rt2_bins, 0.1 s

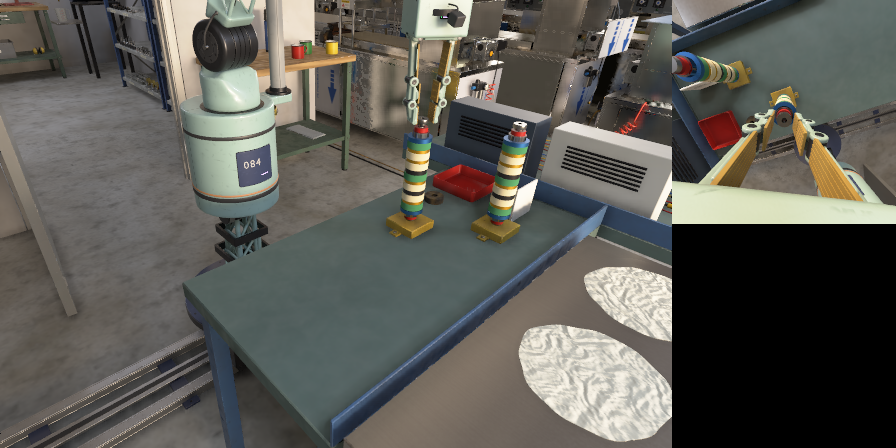R 651 145 311, 0 0 -100, -46 -89 0, 38. Camera 1252 -669 609, -63 58 -52, 67 74 2

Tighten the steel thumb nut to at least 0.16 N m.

0 128 128 128 128 128 159 200
